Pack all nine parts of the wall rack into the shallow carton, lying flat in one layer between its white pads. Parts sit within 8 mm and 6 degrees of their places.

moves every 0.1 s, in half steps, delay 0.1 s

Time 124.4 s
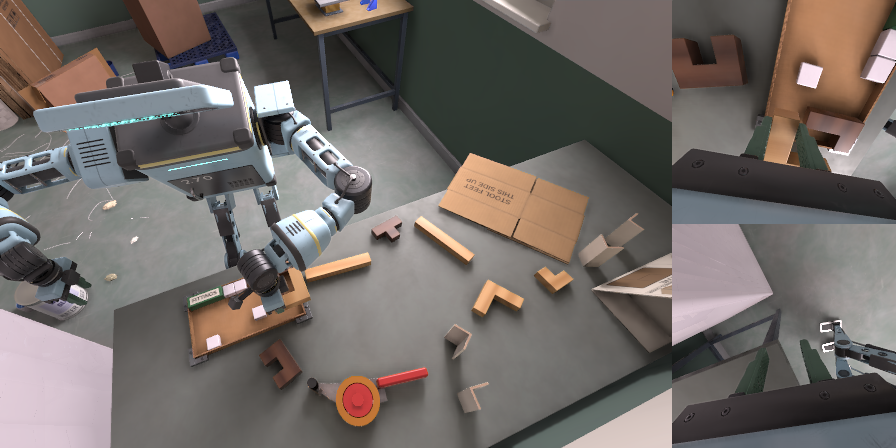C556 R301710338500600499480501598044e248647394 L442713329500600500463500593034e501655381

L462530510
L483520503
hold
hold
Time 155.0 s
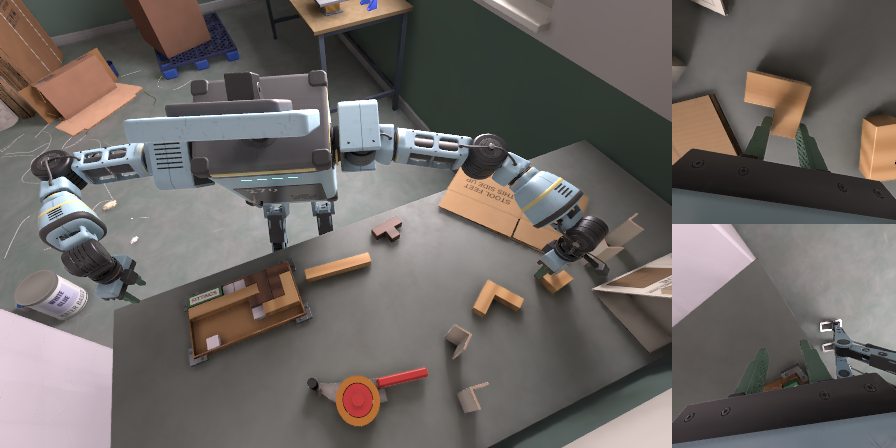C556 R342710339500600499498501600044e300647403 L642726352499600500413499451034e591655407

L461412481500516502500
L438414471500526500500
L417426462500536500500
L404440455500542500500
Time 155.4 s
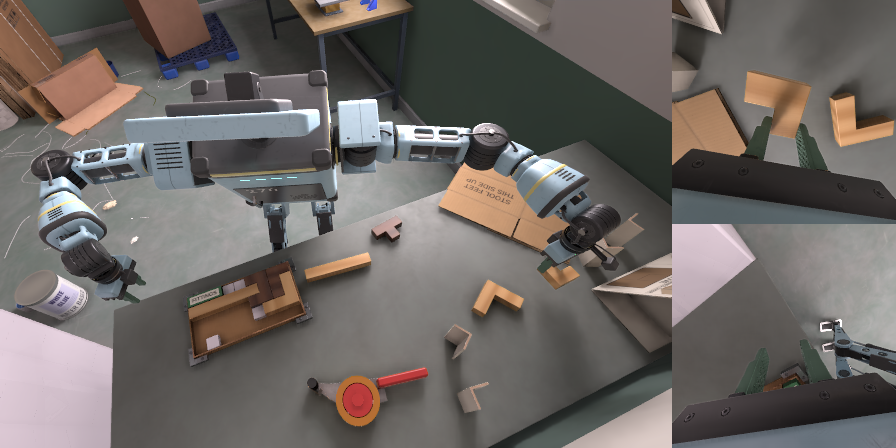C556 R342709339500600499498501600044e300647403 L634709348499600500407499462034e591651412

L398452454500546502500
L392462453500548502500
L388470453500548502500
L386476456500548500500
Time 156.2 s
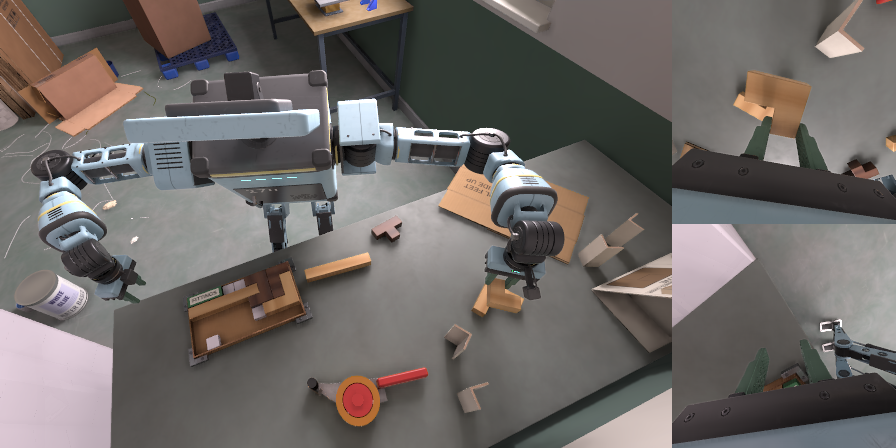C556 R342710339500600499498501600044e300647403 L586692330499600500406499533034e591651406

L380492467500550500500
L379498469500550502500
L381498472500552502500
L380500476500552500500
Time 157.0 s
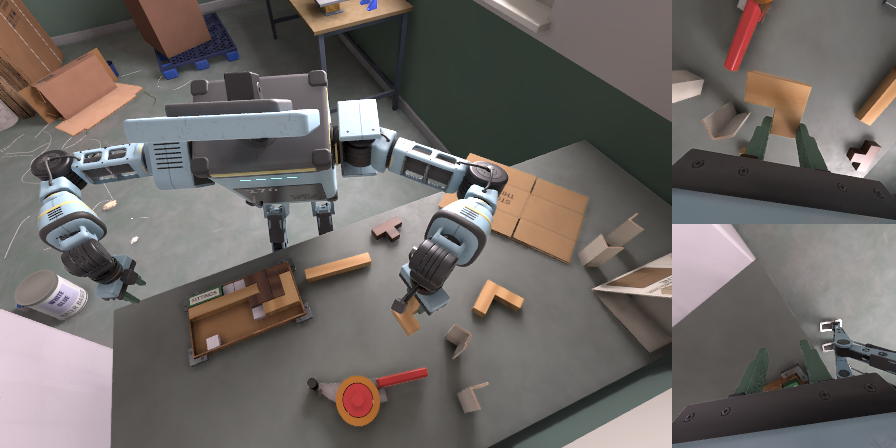C556 R342709339500600499498501600044e300646403 L533691318500600500457500590034e580653377

L380510488498550500500
L378510491498550500500
L377512495500550500500
L379514496500550500500
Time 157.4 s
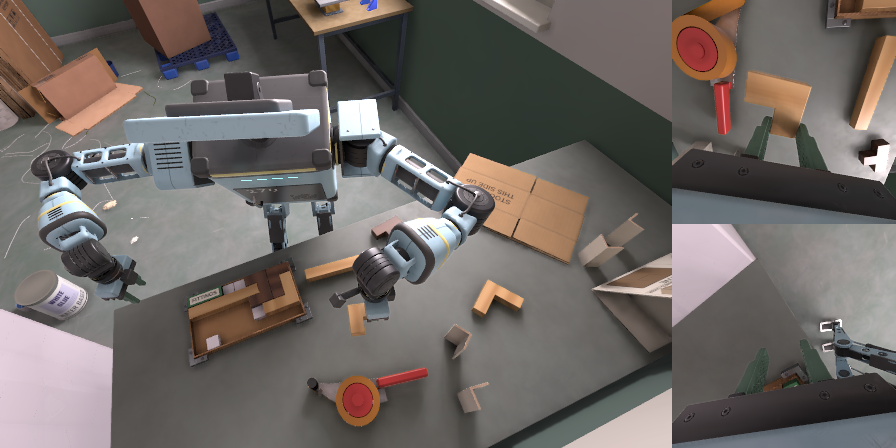C556 R342709339500600499498501600044e300647403 L506693316500600500495500600034e567655360

L379516498500550502500
L380518502500550502500
L380518504500550500500e409502450
L379520506500548500500e406500456
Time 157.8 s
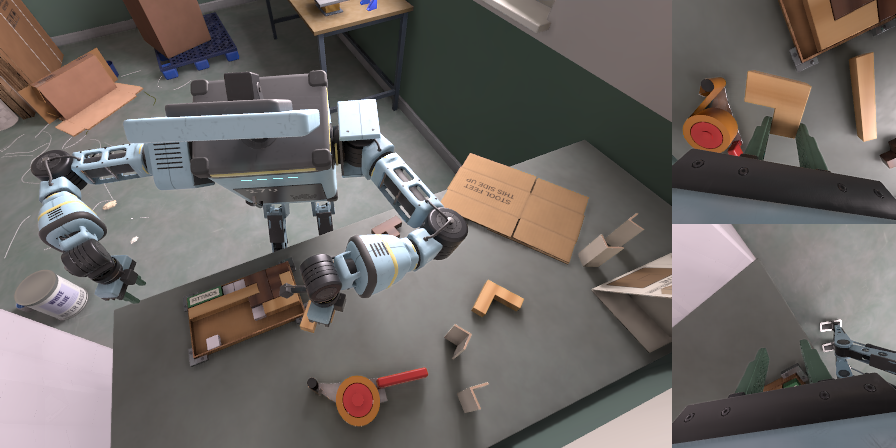C556 R342709339500600499498501600044e300647403 L479697316500600500534500594034e549658346

L381522508500548500500
L382526513500548502500
L382528513498548502500
L384532515498548500500
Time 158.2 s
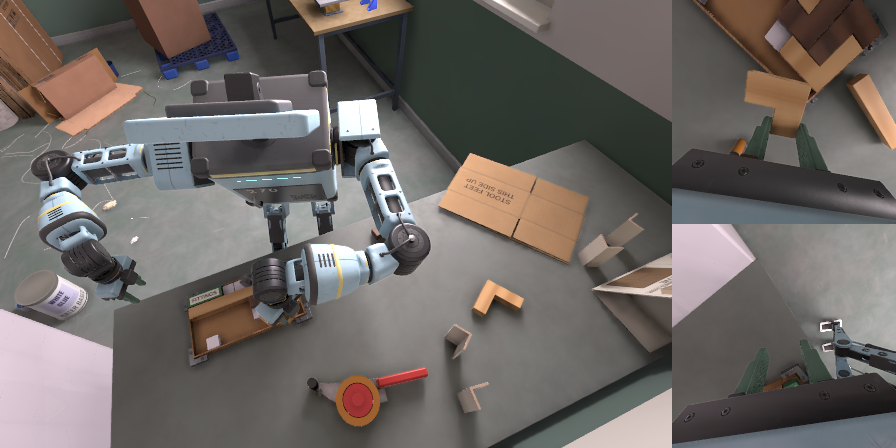C556 R342710339500600499498501600044e300647403 L453702318500600501566499575034e526659338

L388536517500546500500
L398540517500542502500
L414542516500534502500
L441542510500524502500
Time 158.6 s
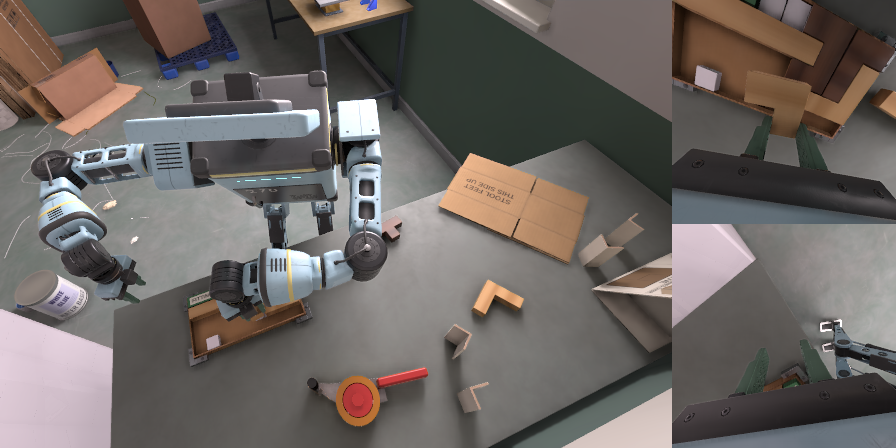C556 R342710339500600499498501600044e300647403 L428710322500600501588500548034e504661336

L464540506500514500500
L485524504500506500500
hold
L500500498
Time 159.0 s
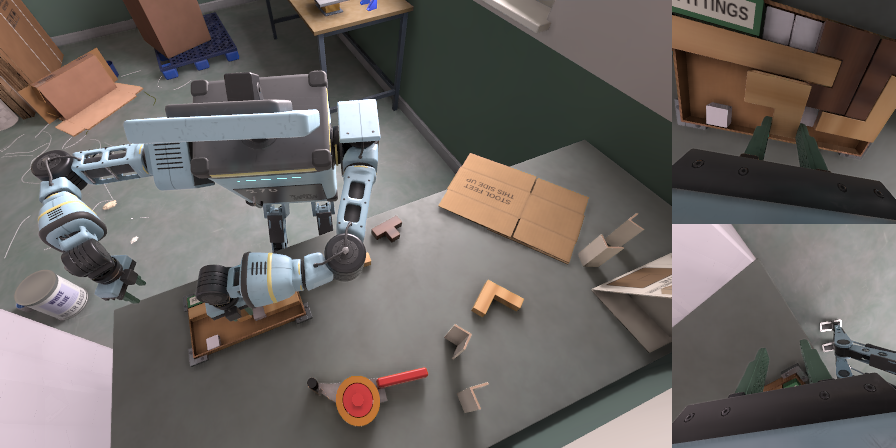C556 R342710339500600499498501600044e300647403 L419718324500600501593500536034e495665338

hold
hold
hold
L500504500
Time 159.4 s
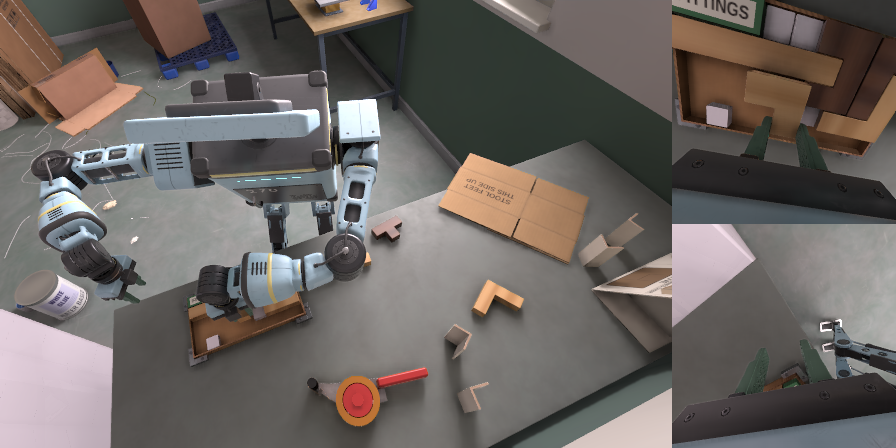C556 R342710339500600499498501600044e300647403 L419718324500600501593500536034e495665338

L500508500
L500510500
L500510500
L500510500
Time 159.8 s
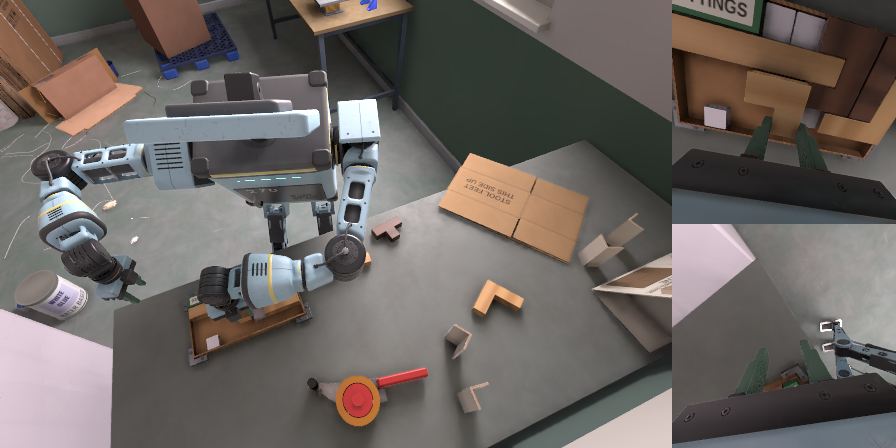C556 R342710339500600499498501600044e300647403 L419720324500600501593500536034e495665338

L500510500
L500512500
L500512502
L500510502
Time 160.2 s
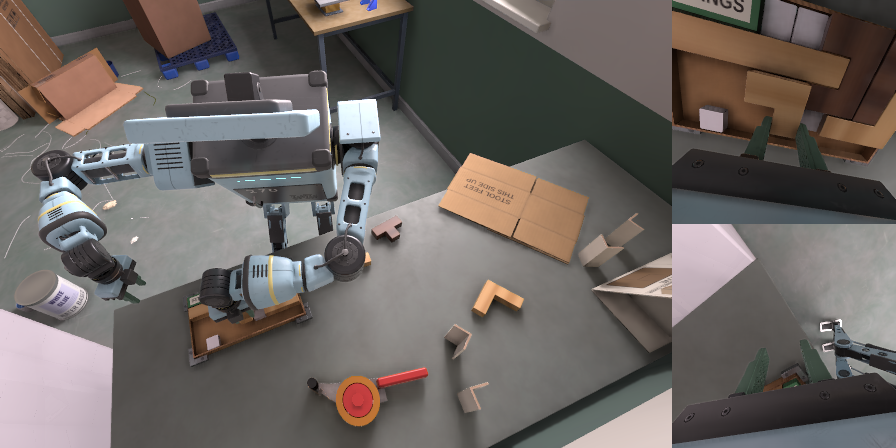C556 R342710339500600499498501600044e300647403 L419722324500600501593500536034e495667338

L500510500
L500510500
L500510502
L500510502
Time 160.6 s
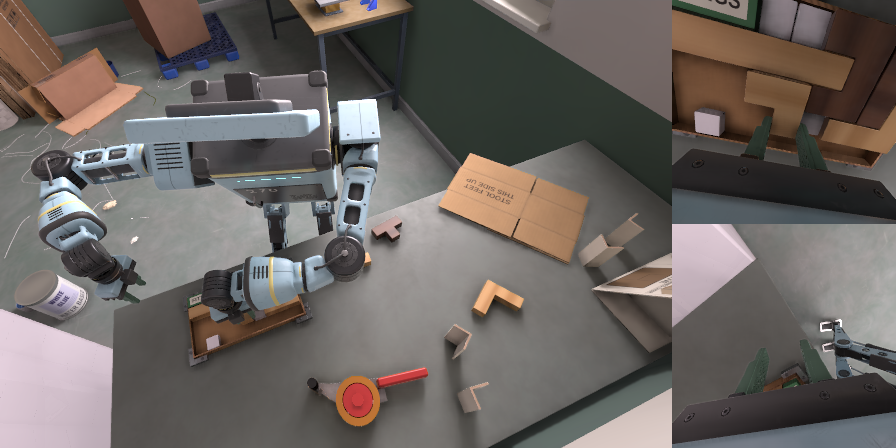C556 R342710339500600499498501600044e300647403 L418724324500600501593500536034e495668338

L500510500
L500508500
hold
hold
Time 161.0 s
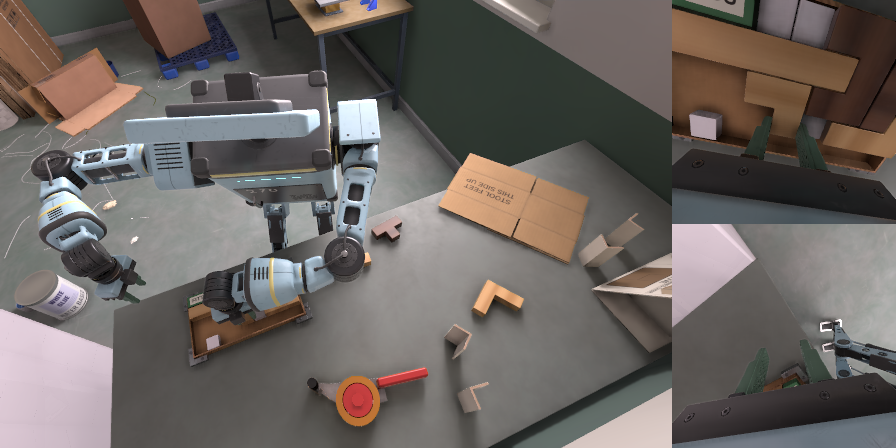C556 R342709339500600499498501600044e300647403 L418726324500600501593500536034e495669339

L500500500500500502510
hold
L502500500500500500500
hold
hold
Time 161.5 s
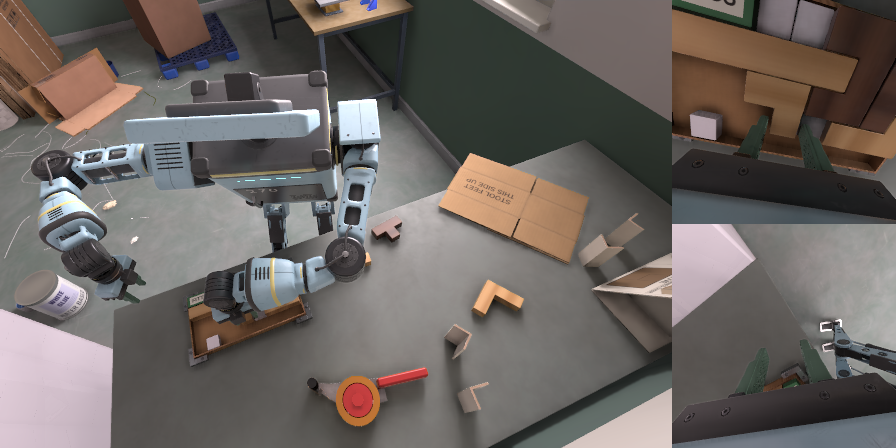C556 R342710339500600499498501600044e300647403 L419726324499600501593500536044e495669339

hold
L500482500
L506464499500498500500
L540466503500486500500
L580480505500472500511
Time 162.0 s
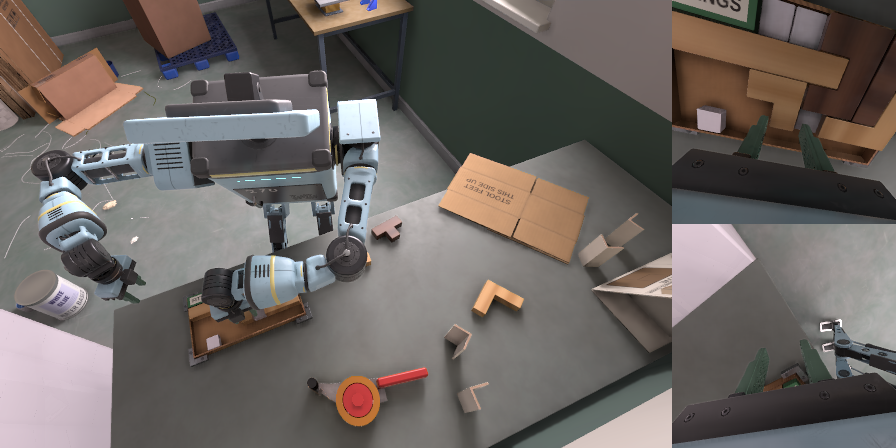C556 R342710339500600499498501600044e300647403 L420721324499600501592500538044e496667338

L608488506500464500500
L620492508502458500500
L622494510502456500500
L622494509500458500500
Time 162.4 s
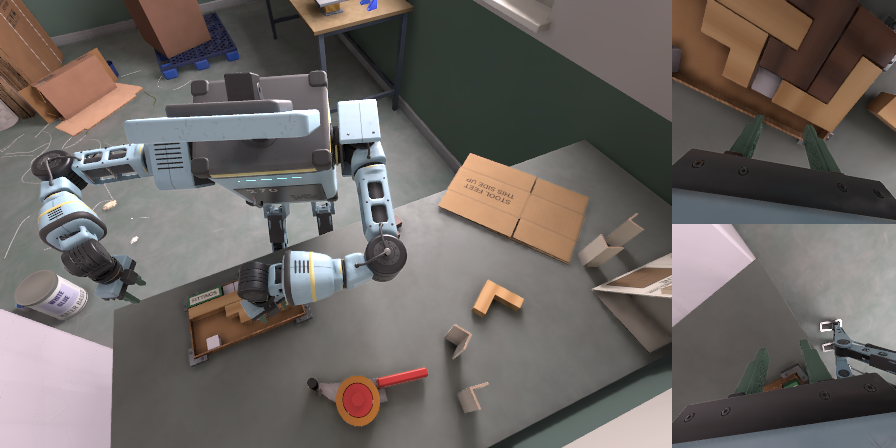C556 R342710339500600499498501600044e300647403 L444719326499600500578501563055e518667338

L624494509500458498500
L624496509502456498500
L624496509502456500500
L622496509502458500500
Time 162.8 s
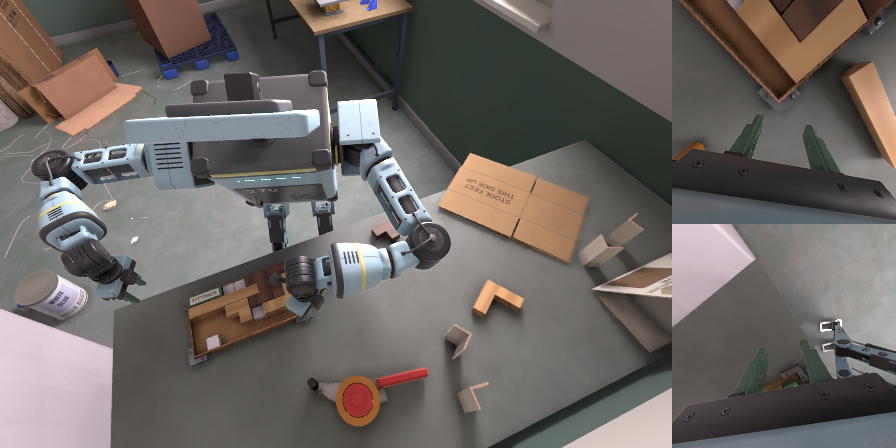C556 R342710339500600499498501600044e300647403 L472718327499600500553500585055e544667345

L622496509502458498500
L622496509500458498500
L624496509500458500500
L624494509500458500500
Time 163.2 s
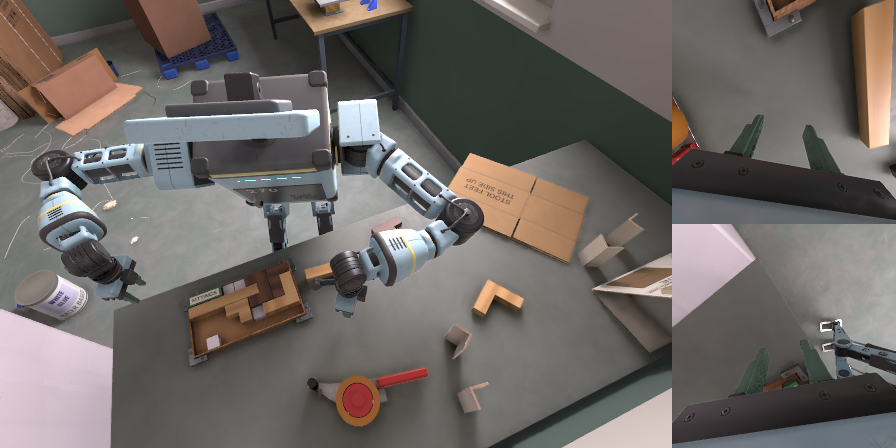C556 R342710339500600499498501600044e300647403 L499717329499600500523500597055e566666361

L622496509500456500500
L622498509500456500500
L622498509502458498500
L623498507500458498500
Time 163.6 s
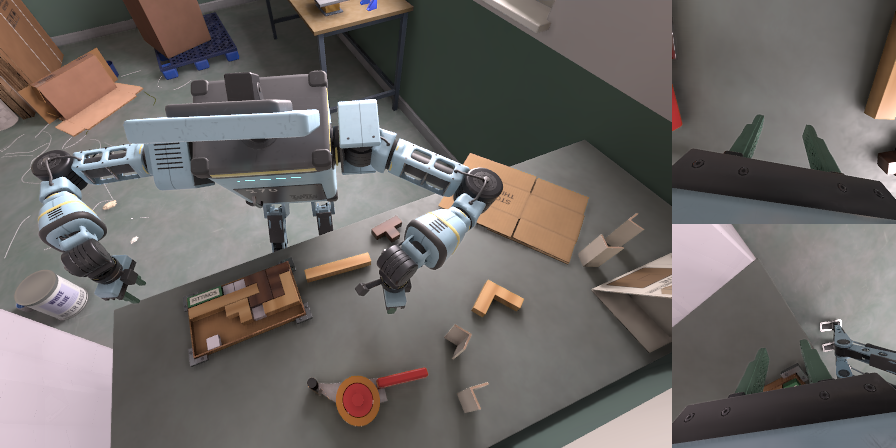C556 R342710339500600499498501600044e300647403 L526716330499600500490500599055e582662381

L622498509500458500500
L624500509500458500500
L624500509500458500500
L622502509500456500500
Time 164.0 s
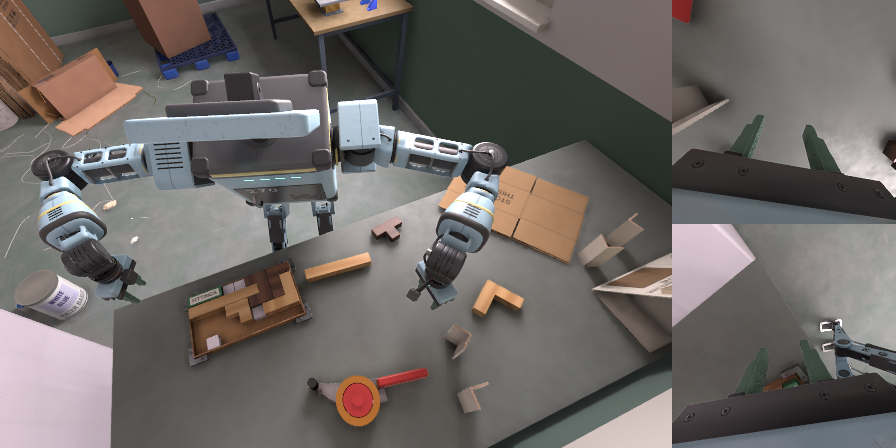C556 R342709339500600499498501600044e300647403 L554716332499600500458499591055e589657399

L622504509500456498500
L620506508500458498500
L612508509500462500500
L600512507500468500500
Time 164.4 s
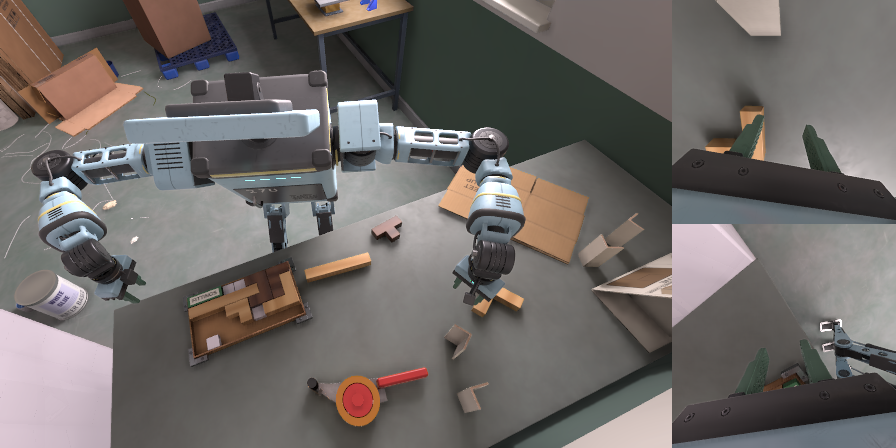C556 R342710339500600499498501600044e300647403 L580717334499600500431499572055e591653409

L574518504500474498500
L550520504500482498500
L524514502
hold
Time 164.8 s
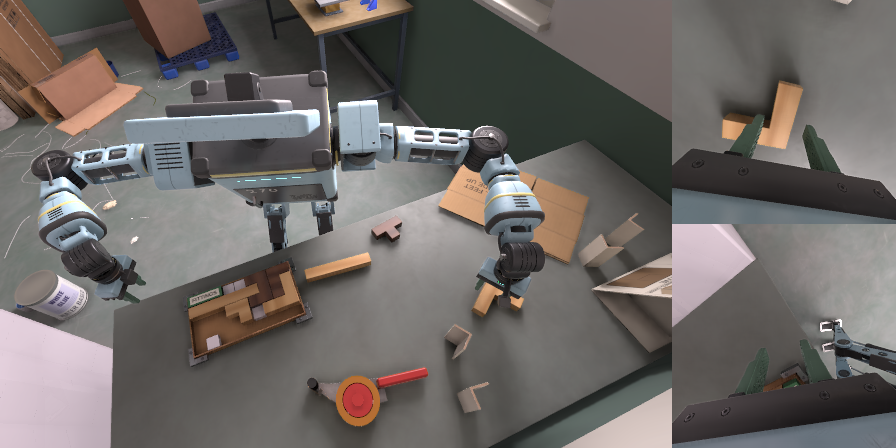C556 R342710339500600499498501600044e300647403 L595720335499600500420499559055e591653411

hold
hold
hold
hold
L500512500
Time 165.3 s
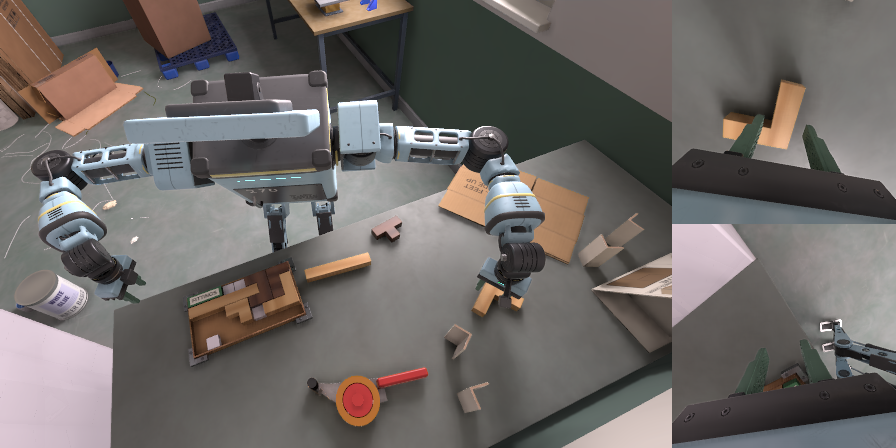C556 R342710339500600499498501600044e300647403 L595721334499600500420499560055e591653411

L500526500500498500491
L500530500
L500524500
L498516500
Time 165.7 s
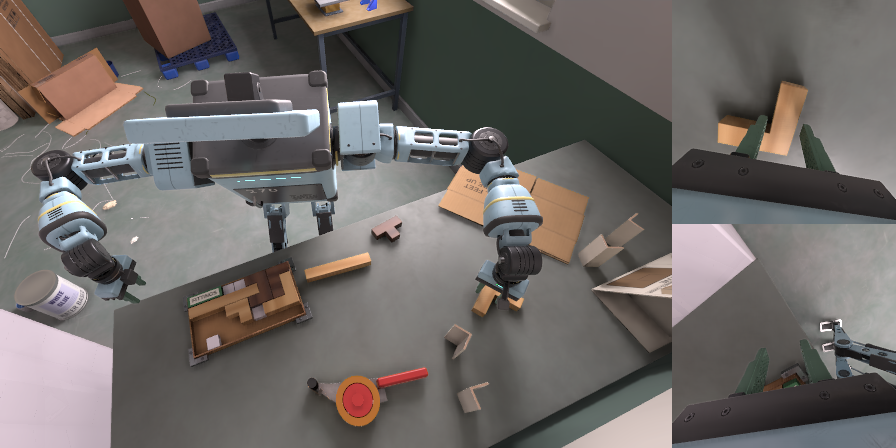C556 R342710339500600499498501600044e300647403 L595725334499600500419499559046e591654410

L498510500
L500504500
hold
L500500500500500500460
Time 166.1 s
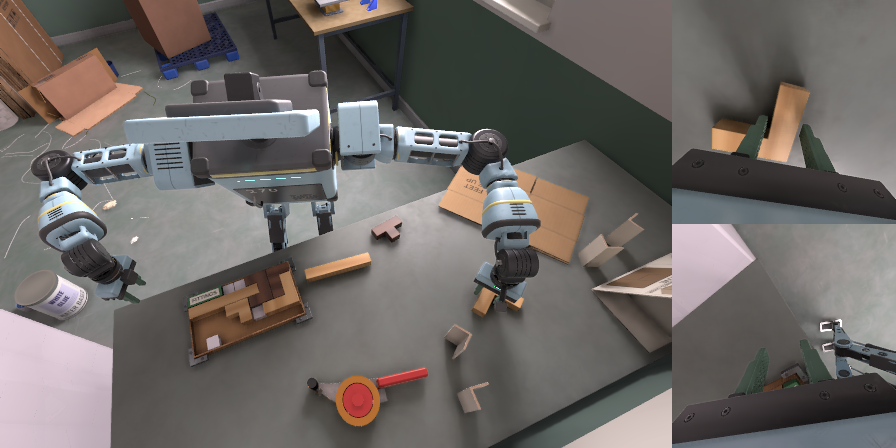C556 R342710339500600499498501600044e300647403 L595728335499600500419499559046e591654410

L500500500500500500460
L500500500500500500460
hold
hold
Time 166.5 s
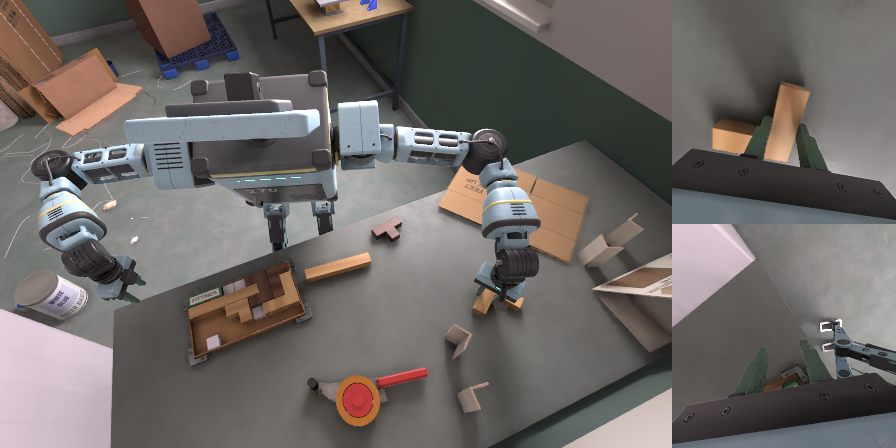C556 R342710339500600499498501600044e300647403 L595728335499600500419499559034e591654410

hold
L498484500
L498464500
L496448499
L496442499
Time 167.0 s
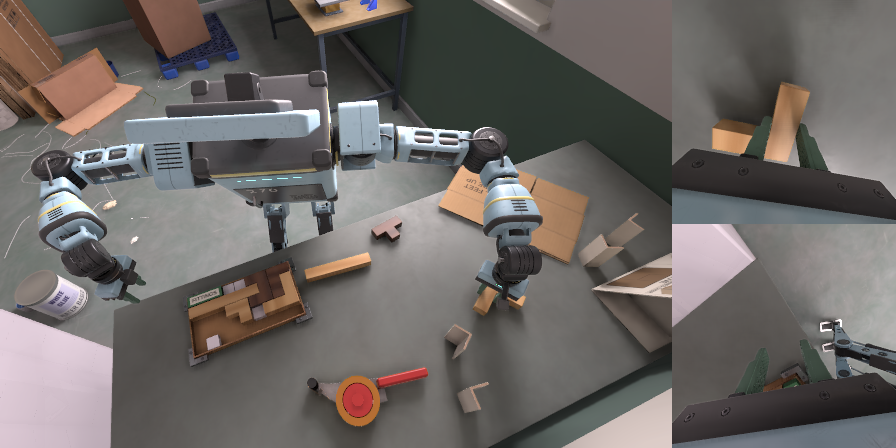C556 R342709339500600499498501600044e300647403 L595723334499600500419499559034e591654410

L498450500
L498464500500498500500
L498482500
hold
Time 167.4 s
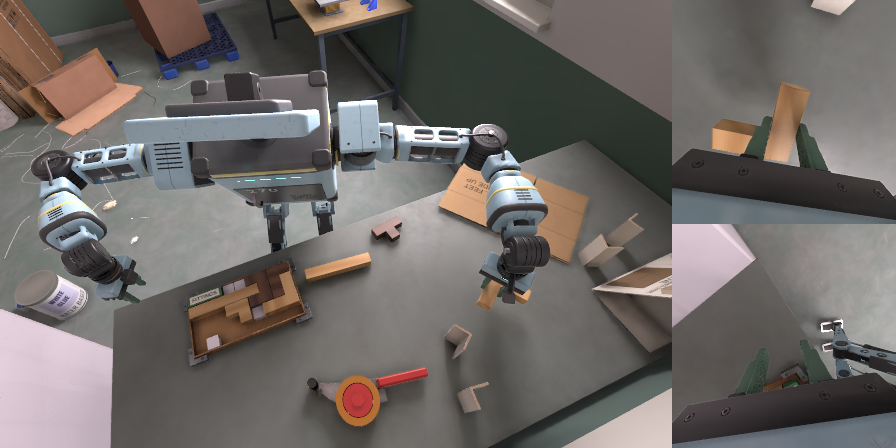C556 R342709339500600499498501600044e300647403 L594713334499600500419499558034e591652411

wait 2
B499498501
B498494502
B496490503
B494487504
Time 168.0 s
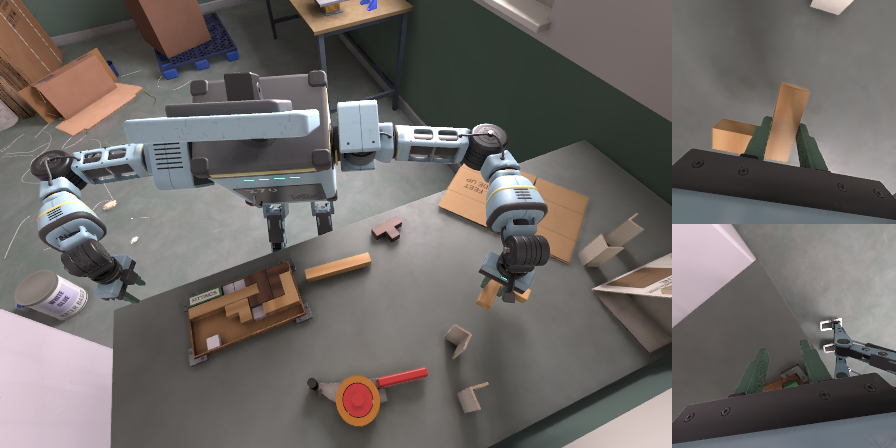C556 R342709339500600499497501600044e299647403 L594713335499600500418499558034e590652412

B492483505
B491480506
B490477507
B489474508
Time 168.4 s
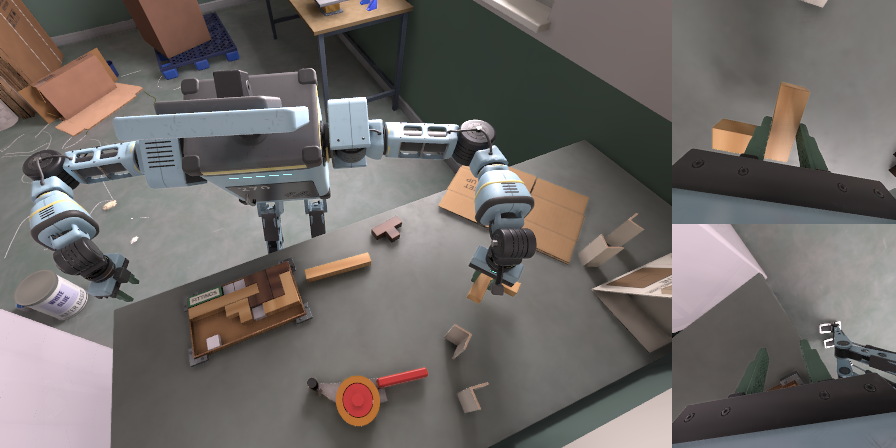C556 R336709340500600499496501600044e292647404 L588713340499600500418499557034e583652417

B488471508
B487468509
B486466510
B485465511
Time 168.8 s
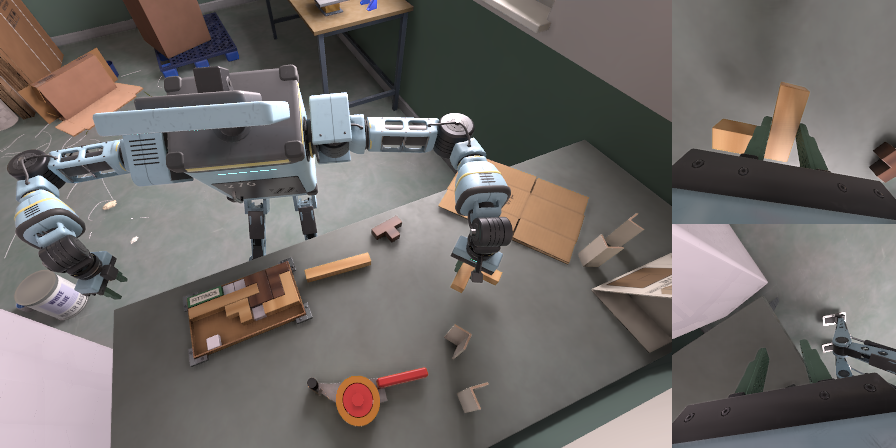C556 R325709342500600499493501600044e280647405 L577713349499600500416499555034e571652426

B484464511
B484463511
B484462512
B484462512
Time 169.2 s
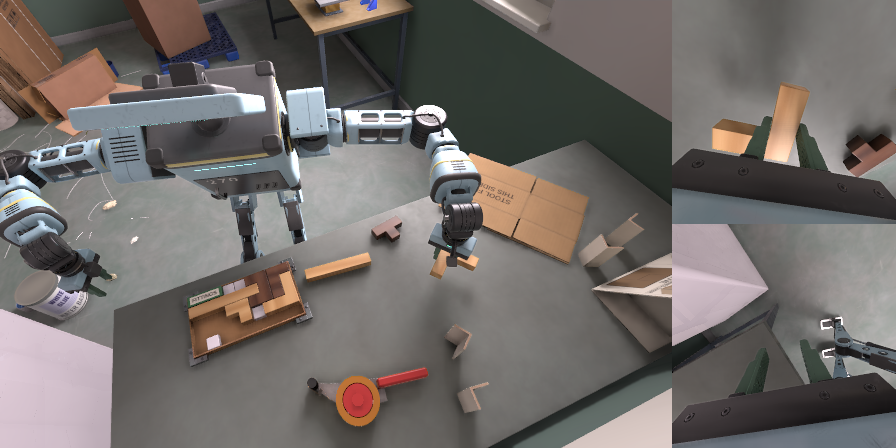C556 R312709345500600499490501599044e265647405 L564713360499600500414499552034e555652437

B484463511
B484463511
B485464511
B485465511
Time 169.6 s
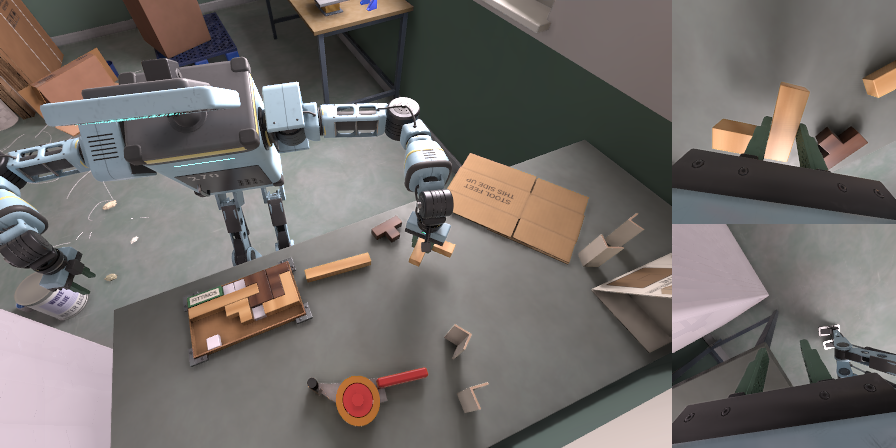C556 R298709347500600499486501599044e249647406 L549713371499600500413499549034e538652447

B486467510
B487470509
B488472508
B489474508
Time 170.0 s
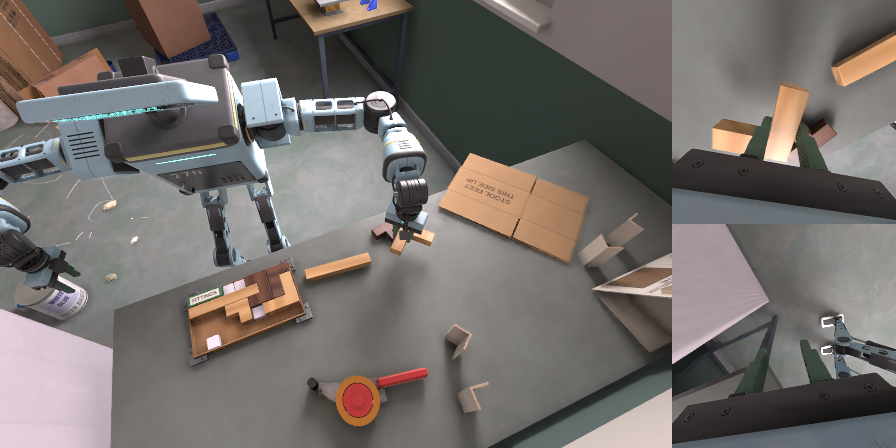C556 R286710348500600499483501599044e235647405 L536713380499600500411499546034e522652456

B491478507
B492481506
B493484505
B495488504
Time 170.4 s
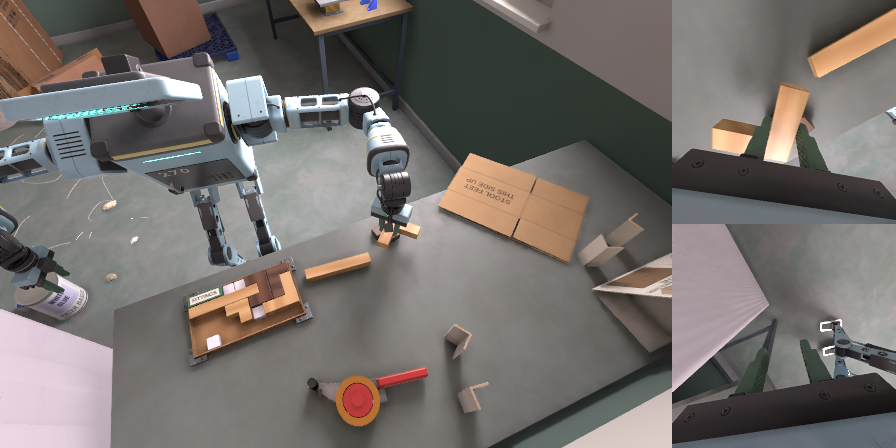C556 R278710349500600499481501598044e225647405 L527713386499600500410499544034e512652462

B496492502
B498496501
hold
hold
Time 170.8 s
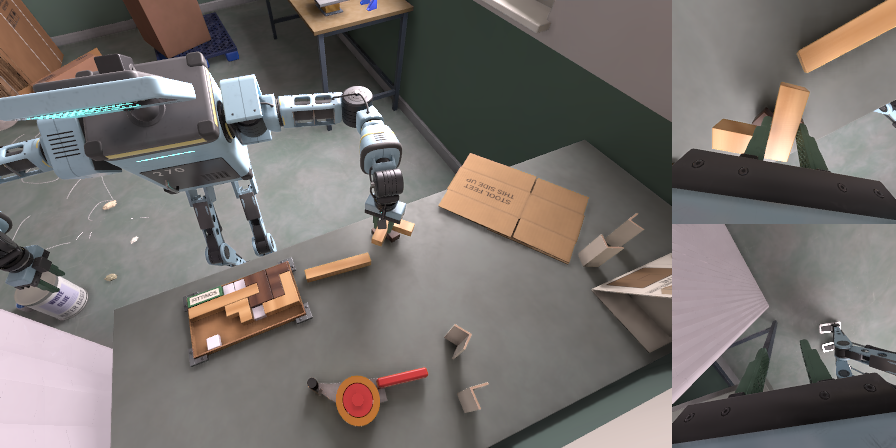C556 R274710349500600499480501598044e222647405 L523713389499600500410499543034e507652464

hold
hold
hold
L476498488500496500500
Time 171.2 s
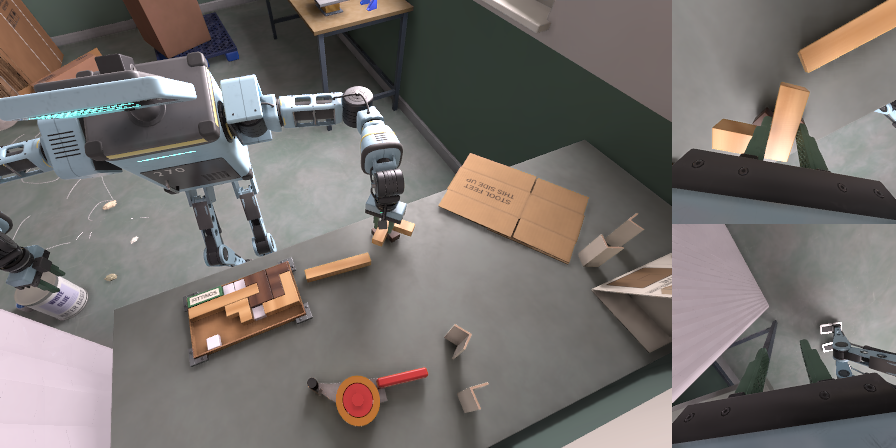C556 R275709349500600499480501598044e222647405 L524713388499600500410499543034e507652464

L450498471500492500500
L426498457500488500500
L407496448500484500500
L396496442500484500500
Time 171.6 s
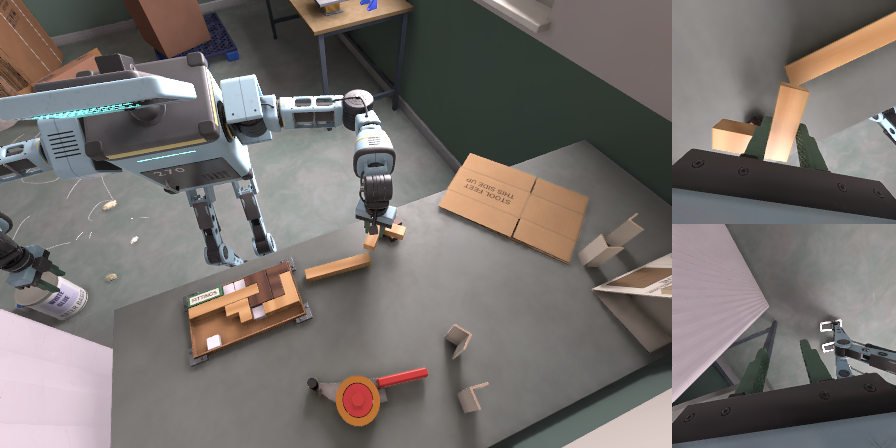C556 R275709349500600499480501598044e222647405 L514713383499600500407499538034e508654460

L393496439500482500500
L389496439500482500500
L389496439500482500500e486522416
L391498439500482500500e480522413
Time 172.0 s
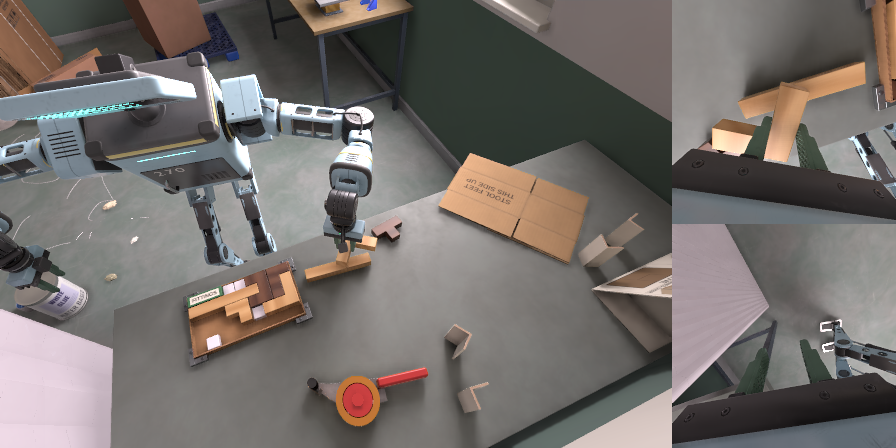C556 R275709349500600499480501598044e222647405 L490712370499600500403500525034e506660446

L391498439500480502500e473522408
L389498439502480502500
L391498439500482500500
L391498439500482500500
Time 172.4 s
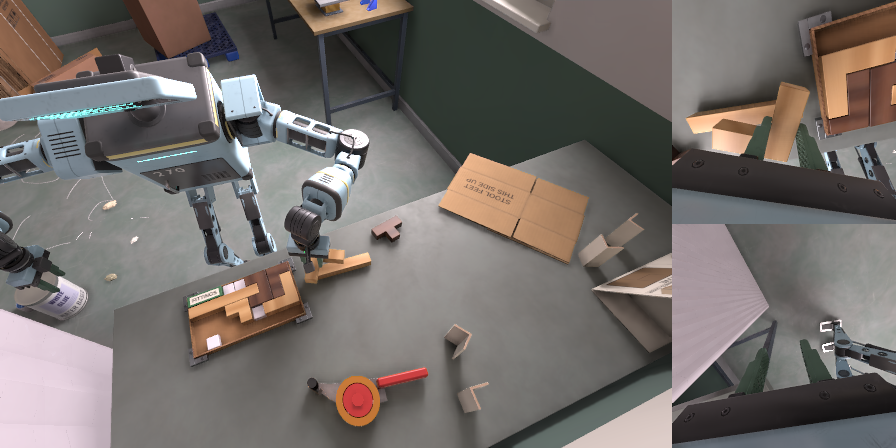C556 R275710349500600499480501598044e222647405 L465711357499600501401499511034e500664426

L391500439500482500500
L391500439500482500500
L391500439500482500500
L391500439498482500500
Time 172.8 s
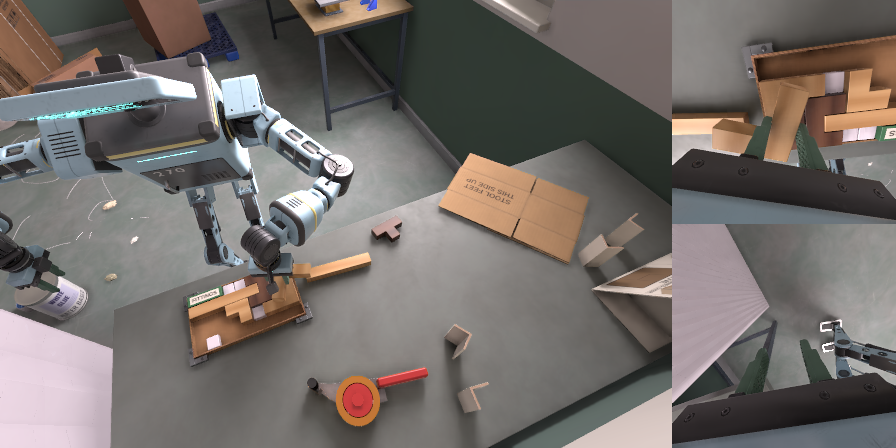C556 R275709349500600499480501598044e222647405 L441711344499600501400499497034e487668405

L391502439498482500500
L391504439500482500500
L390504441500482500500
L391504439498482500500
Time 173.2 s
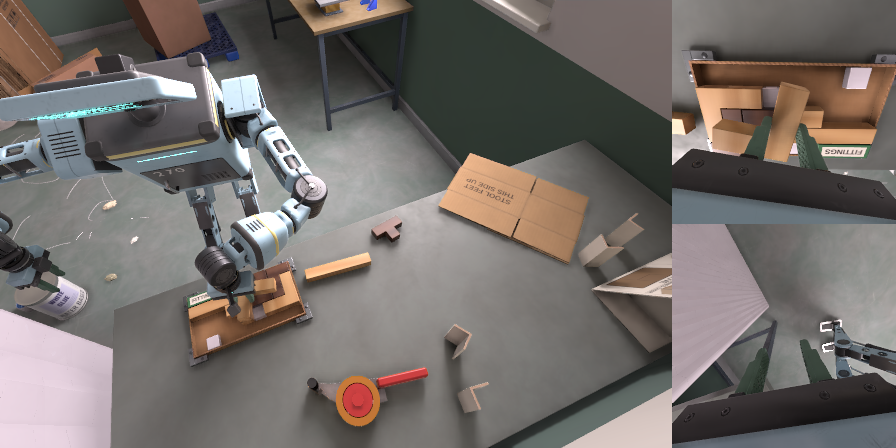C556 R275709349500600499480501598044e222647405 L416712330499600501401499483034e467669388

L393508439498482500500
L402512445498484500500
L415514451498486500500
L437520463498488500500
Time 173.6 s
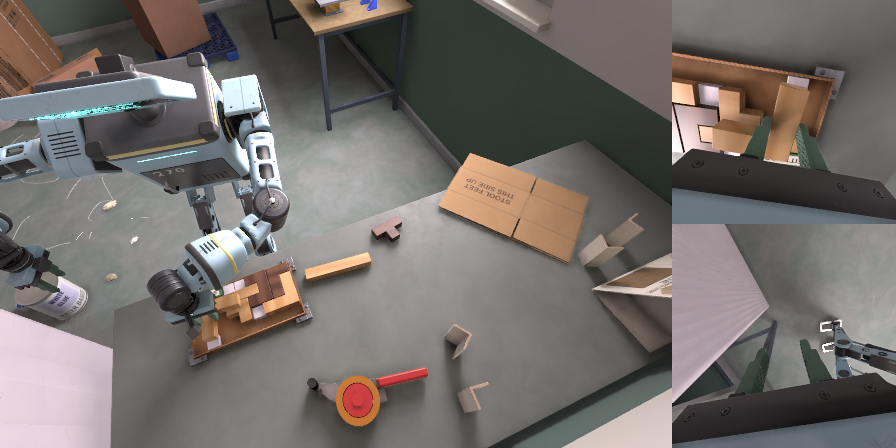C556 R275710349500600499480501598044e222647405 L393714318499600501405500470034e442667377

L458522475500492500500
L480514486
hold
hold
